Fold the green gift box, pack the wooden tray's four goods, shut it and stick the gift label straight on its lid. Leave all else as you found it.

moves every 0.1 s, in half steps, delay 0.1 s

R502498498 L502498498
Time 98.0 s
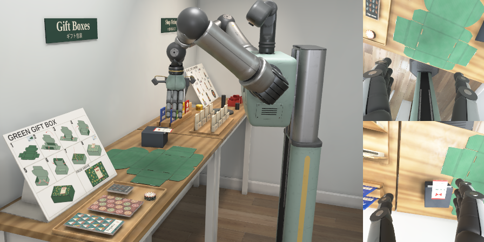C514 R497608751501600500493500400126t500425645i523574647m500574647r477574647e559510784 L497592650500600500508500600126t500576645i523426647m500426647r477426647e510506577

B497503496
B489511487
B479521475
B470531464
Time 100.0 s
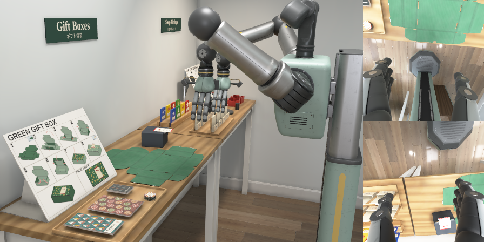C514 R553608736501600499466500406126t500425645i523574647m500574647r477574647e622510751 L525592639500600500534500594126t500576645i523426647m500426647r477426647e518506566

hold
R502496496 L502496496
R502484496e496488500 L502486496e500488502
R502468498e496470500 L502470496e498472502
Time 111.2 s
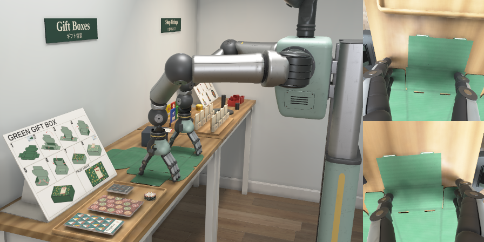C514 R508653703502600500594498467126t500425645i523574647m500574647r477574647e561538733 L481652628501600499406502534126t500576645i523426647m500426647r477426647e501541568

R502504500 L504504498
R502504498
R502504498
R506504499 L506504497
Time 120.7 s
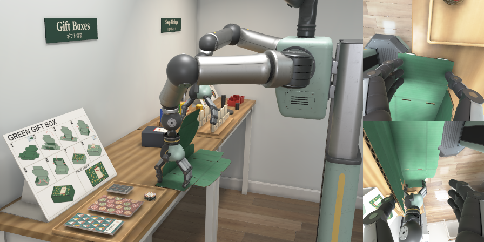C514 R520602643495594466594493466106t500437645i523560646m500561646r477561647e561521730 L495651612504600499406504534088t500555645i523449646m500450646r477450646e503540550

R589546466506500497500t500502500 Lt500495500
R579552471506500497500e480520480 Lt500495501
R558544479504500496500t500502501 Lt500494501
R537530485504500496500
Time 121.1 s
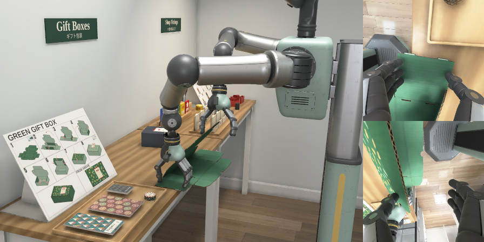C514 R541612636498596471594492467105t500437645i523560646m500561646r477561647e557525727 L495652612504600499406504534088t500555644i523449646m500450646r477450646e503540551

R498492500506500497500 Lt500493502
R452444516508500497500
R419418529508500497500t500502500 L507512495t500492502
R398414537508500497500
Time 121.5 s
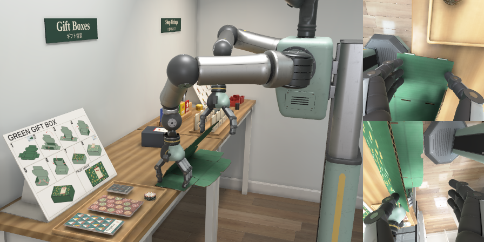C514 R536607637500597476594492466105t500438645i523560646m500561646r477561647e556522723 L495651612503600499406504534087t500554645i523449646m500450646r477450646e503540551

R384426542506498497500e502446474
R378438543504498498500e500438458 Lt500492501
R409446532506500499500t500499500e502438454
R461450515508500499500t500499500i500499500m500499500 Lt500492501
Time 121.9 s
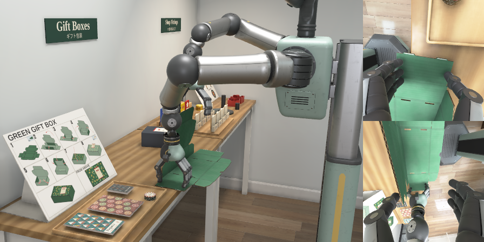C514 R511592646503598480594491466103t500439645i523560646m500561646r477561647e557509718 L495651612503600499406503534086t500553645i523449646m500450646r477450646e503540550

R509468515508500501500t500503500i500495500m500495500r500496500 L510504495
R542492528508502505500t500504500i500494500m500494500r500492500 L510490495
R557510537507502507500i500494500m500494500r500495500 L508486497t500492501
R559518537505500507500t500503500i500494500m500494500r500495500 Lt500497500
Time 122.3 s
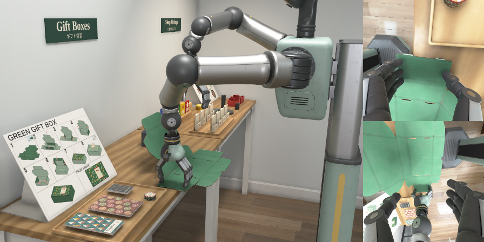C514 R514588651501599486594494465097t500441645i523556646m500556646r477556647e559502716 L496650611505600498406506534081t500548646i523449646m500450646r477450646e503540550

R557528533505500507500r500495500 L504480504500484498500t500507499i500497500m500496500r500496500
R556536529507500507500t500502500 L503460510502462502500t500512499i500493500m500493500r500493500
R550542523508500505500t500503500 L506452519504448504500t500515499i500490500m500490500r500490500
R547546518506500505500t500504500r500499500e505516516 L509454529504444504500t500512500i500489500m500489500r500489500
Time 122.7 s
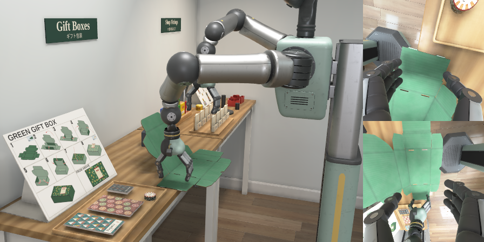C514 R525594658496600491594500465090t500443645i523551646m500551646r477551647e564504726 L496644613505600500402505516091t500554645i523445646m500445646r477445646e503538549

R543552514505500507500t500502500i500498500m500498500r500499500e501518514 L511460537504444502500t500512500i500489500m500489500r500489500
R539556512505500507500i500499500m500499500e493524507 L510466545504446502500t500511501i500489501m500491501r500492501
R535560509505500507500e488526501 L510476549502446504500t500513500i500490500m500493501r500493501
R534562507505502507500t500502500e483530492 L511484553502444504500t500509500m500493500r500494500
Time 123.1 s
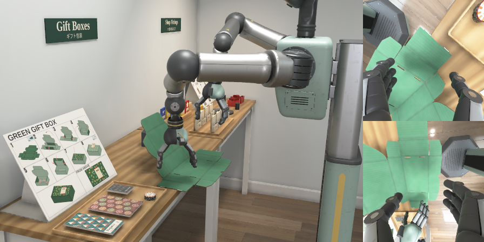C514 R534606661492600495594506465087t500445645i523550646m500550646r477550647e565508729 L498636621502600505403503475118t500568646i523431647m500432647r477433647e503536549

R530562503506502505500 L511496553504444504500i500497500r500494500
R528562499508500505500 L509504553504446504500t500502499
R526564496507500507500 L506516549504446504500e492518545
R522564496505500507500t500501500 L502528542504444504500
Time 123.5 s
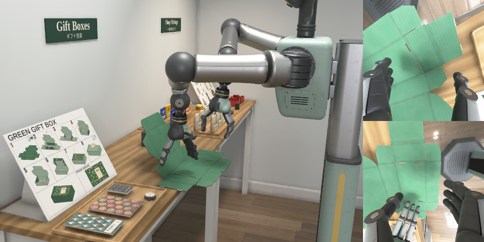C514 R540620661488599500593512465086t500447645i523550646m500550646r477550647e560515726 L500636633497600506421502438126t500574645i523426647m500426647r477425647e502538558

R522564496505500507500 L499540534504444504500t500501500
R521564494505500507500 L496546526506446505500
R519566492505500507500 L495542516504454504500
R517564491507500507500 L495532506502464504500
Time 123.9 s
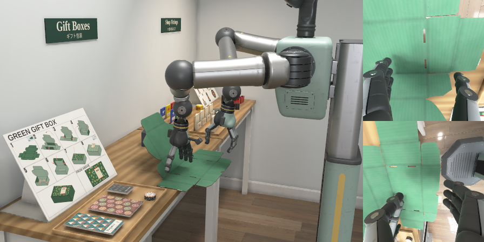C514 R544634660483598504592517466085t500447645i523550646m500550646r477550647e553525720 L499645640492599507453502412126t500576645i523426647m500426647r477425647e501545566

R513544493 L500526502502478502500
R506516497 L500522500
R504502500 L502524500
L502526500
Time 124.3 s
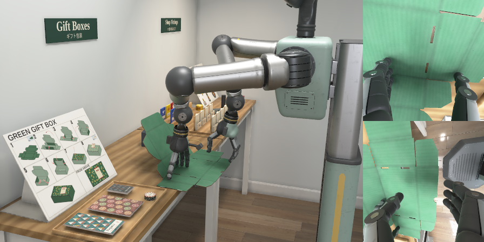C514 R546642659481598507592521466085t500447645i523550646m500550646r477550647e549532715 L498651640490599507465503406126t500576645i523426647m500426647r477425647e502551568

L502520500r500502500e501508508
L502520498r500501500
hold
Lt500498501
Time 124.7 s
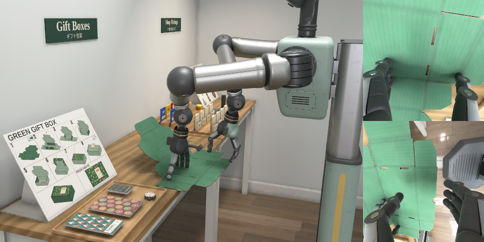C514 R546642659481598507592521466085t500447645i523550646m500550646r477550647e549533715 L498652641490599507465503406126t500577644i523426647m500426647r477426647e502551568

hold
Lt500497501
hold
R496498500 Lt500496502r500501500
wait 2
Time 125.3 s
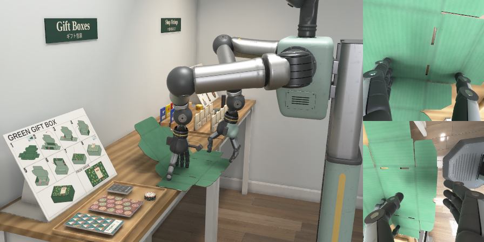C514 R546642659481598507592521466085t500447645i523550646m500550646r477550647e550533715 L498652641490599507465503406126t500577644i523426647m500426647r477426646e502551568

R492532477505506512500e475524444
R486564459508510521500 Lt500495502
R485564467507506515500
R485546491
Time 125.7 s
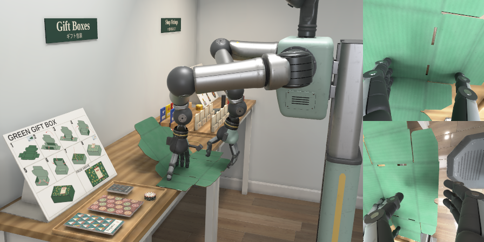C514 R544649655474596511589528464085t500447645i523550646m500550646r477550647e545538705 L498652641490599507465503406126t500577644i523426647m500426647r477426646e502551568

R477526510 Lt500494502
R470508517 Lr500502501
R477488512 L502520498
R486472505t500502500i500499500m500498500r500498500 Lt500494503
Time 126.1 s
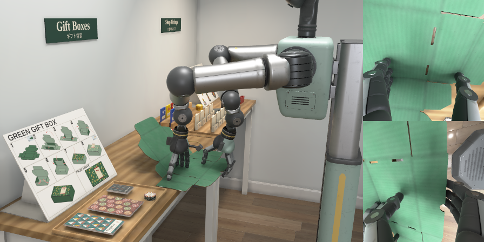C514 R539655655472595513588531463085t500447645i523550646m500550646r477550647e545543704 L498652641490599507465503406126t500577644i523425646m500426647r477425646e502551568

R492462503t500501500m500498500r500499500
R492456503498500500500t500506500i500495501m500495501r500497500 Lr500503501
R486452505496500496500t500515500i500490501m500490501r500493501 Li500501501
R479456508497500490500t500517499i500489500m500489500r500491500e513456529 Lt500493503i500502501r500503502
